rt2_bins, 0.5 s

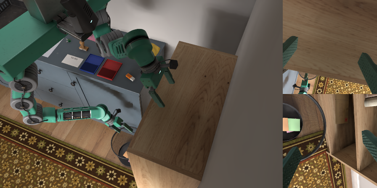R 288 14 507, 53 20 -83, 77 29 56, 104. L 593 20 1230, 42 10 -90, 25 -97 0, 104. Base. Camera 866 -420 2010, -37 41 -84, 79 61 -6

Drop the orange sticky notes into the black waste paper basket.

1 128 128 128 128 128 128 0 128 128 128 128 128 128 0 128 128 128
